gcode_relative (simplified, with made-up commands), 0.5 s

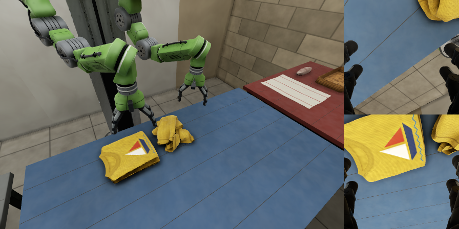R 511 90 194, 0 0 -100, 0 100 0, 126, tips 18 -74 147, 18 74 147, -18 74 147, -18 -74 147. L 358 392 144, -1 0 -100, -49 -87 0, 112, tips 18 63 147, 18 -65 147, -18 -65 147, -18 65 147. Base. Camera 939 98 612, -71 23 -67, 29 96 2

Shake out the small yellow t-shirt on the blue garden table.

T2 G91 G1 X48.4 Y-15.7 Z13.5 A0.0 B-0.1 C-20.5 S94.7
T2 M100 (thumb) 0.0 -9.8 0.4
T2 M100 (index) 0.0 8.4 0.5
T2 M100 (middle) 0.0 8.4 0.5
T2 M100 (ring) 0.0 -8.4 0.5
